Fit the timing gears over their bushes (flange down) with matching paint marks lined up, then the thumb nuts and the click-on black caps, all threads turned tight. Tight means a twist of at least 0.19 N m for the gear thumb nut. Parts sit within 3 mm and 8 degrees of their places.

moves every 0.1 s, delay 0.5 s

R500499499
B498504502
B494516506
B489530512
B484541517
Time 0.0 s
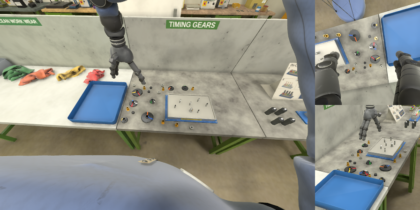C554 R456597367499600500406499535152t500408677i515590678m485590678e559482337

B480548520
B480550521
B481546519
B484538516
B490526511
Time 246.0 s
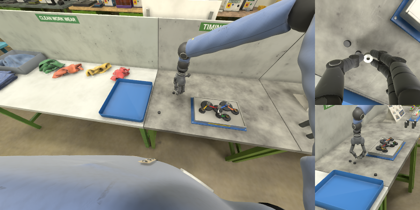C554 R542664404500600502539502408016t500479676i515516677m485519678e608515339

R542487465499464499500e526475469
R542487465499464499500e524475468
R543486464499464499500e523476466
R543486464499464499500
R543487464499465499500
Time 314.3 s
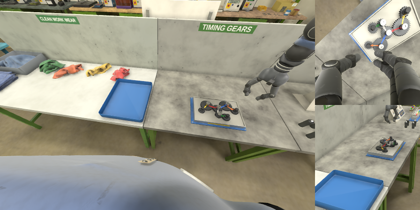C554 R645621358499600498434501575036t500470676i515528678m485529678e679505260

hold
hold
hold
hold
hold
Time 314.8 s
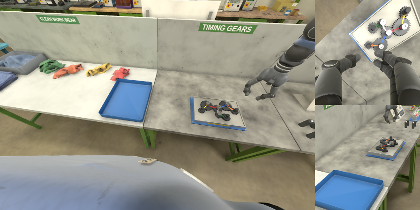C554 R646621358499600498434501575036t500470676i515528678m485529678e679505260

done
